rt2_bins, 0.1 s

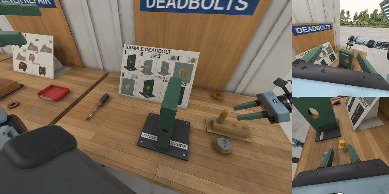R 641 -105 130, -21 79 -58, 97 25 -1, 44. L 288 394 448, 73 -68 -7, -67 -70 -24, 110. Base. Camera 172 44 493, 65 39 -65, 52 -86 0

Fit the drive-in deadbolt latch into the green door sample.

0 130 133 126 128 128 128 154 128 128 128 128 128 128 0 128 128 128
